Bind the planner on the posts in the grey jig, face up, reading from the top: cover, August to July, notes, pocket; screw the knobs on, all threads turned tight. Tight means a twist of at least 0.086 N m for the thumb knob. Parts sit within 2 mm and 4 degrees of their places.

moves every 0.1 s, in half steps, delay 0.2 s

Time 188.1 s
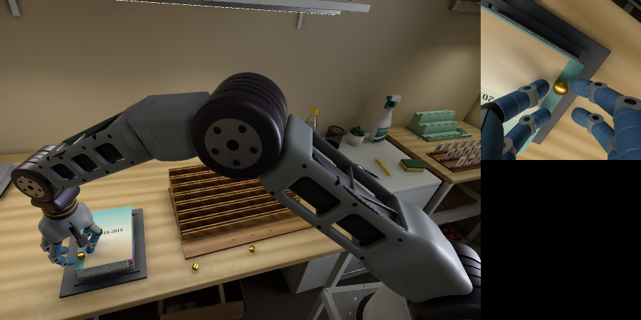C536 R414646352489599506451500413023t518480647i518520647m482520646r482480646e503541327

R497500486500392500500
R503500486498392500500
R505502488498390500500
R507500487498388500500
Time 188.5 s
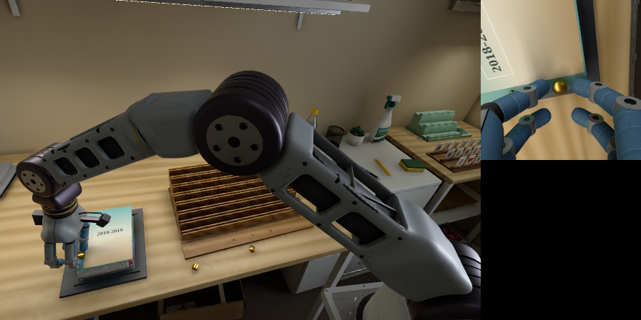C536 R414646348489599497529500404023t518480647i518520647m482520646r482480646e503542328

R509500489498390500500
R508504493498424500500
R504510498500468500500
R500508500
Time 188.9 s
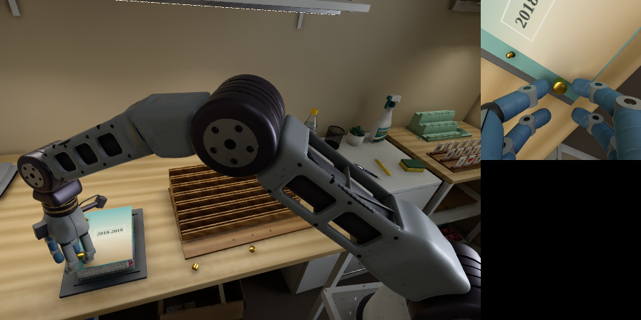C536 R416646346494599489587500451023t518481647i518520647m482520646r482480646e502544330

R500506498
hold
hold
R500502500
R500498500t500501500i500498500m500499500r500501500
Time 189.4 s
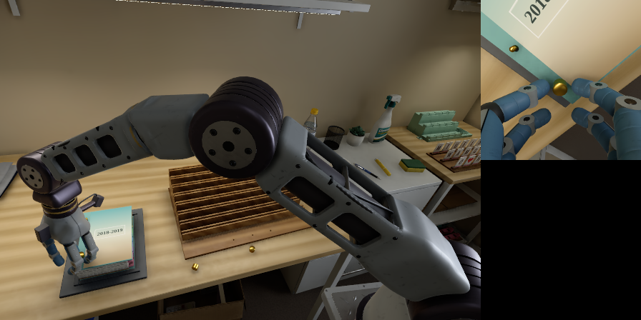C536 R416646346494599490588500452023t518481647i518519647m482519646r482481646e502544329

Rt500505500i500495500m500496500r500504500
R500498500
Rt500505500i500495500m500496500r500504500
Rt500499500i500495500m500496500r500504500
Rt500499500i500495500m500496500r500504500
Ri500500499m500496500r500504500
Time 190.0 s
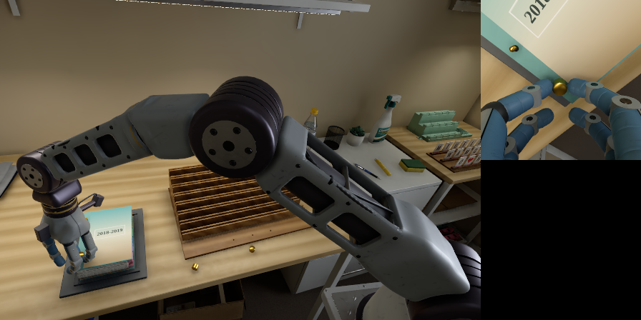C536 R416646346494599490587500451014t518485647i518515647m482515646r482485646e502544330

Ri500501499m500496500r500504500
Rm500496500r500504500
Rm500496500r500504500
Rm500496500r500505500
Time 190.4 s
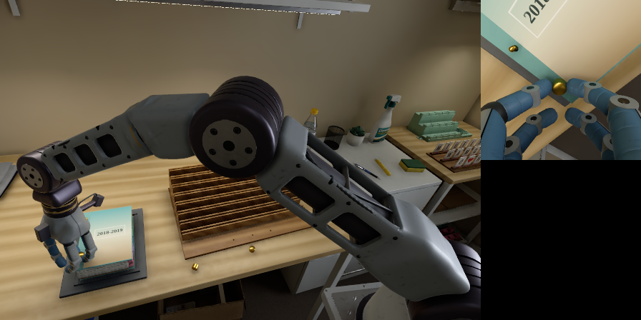C536 R416646346494599489587500451015t518483647i518515646m482511646r482489646e502544330

Rm500495500r500505500
Rt500503499i500497499m500497499r500503499
Rt500509497i500489496m500490495r500510495
Rt500514495i500482493m500483491r500517491
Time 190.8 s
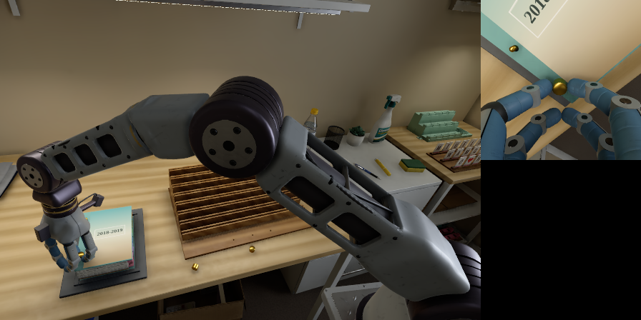C536 R416646346494599490587500451012t518486646i518513646m482506646r482494646e502544330

Rt500514494i500481492m500482490r500518490
R500498500500508500500t500514494
R494498504500550500500i500481492m500482491
R491498509500594500500
R491500513502612500500
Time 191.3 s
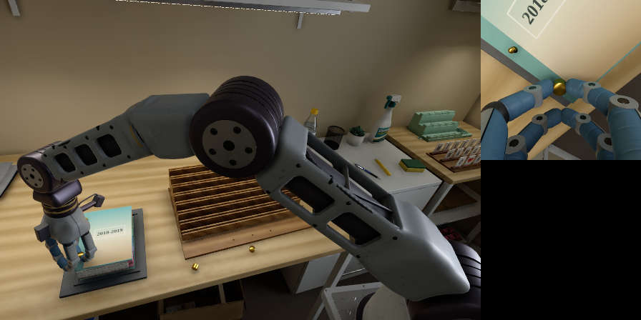C536 R415646346493599490579500438010t518486646i518512646m482505646r482495646e502543329

R493500515502614500500
R497500514502612500500
R501498514502610500500
R503498514502608500500
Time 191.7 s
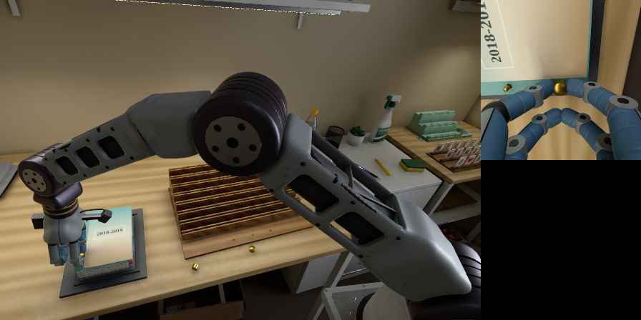C536 R413646349488599499506500400010t518487646i518513646m482505646r482495646e503542328

R505498514502608500500
R509500513500610500500
R511500511500612500500
R513498509502614500500
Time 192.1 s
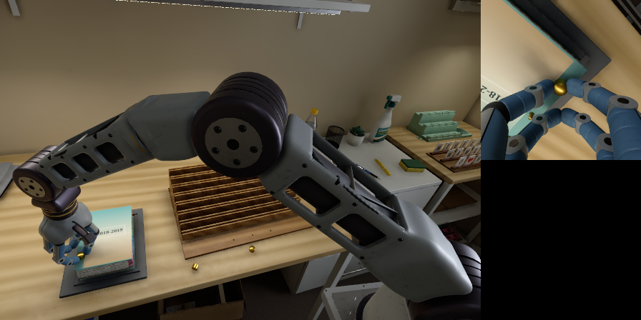C536 R415646352491599508432500427010t518487646i518513646m482505646r482495646e502542327

R514500505502616500500
R516500503502618500500
R516498499500618498500
R516498497500618498500
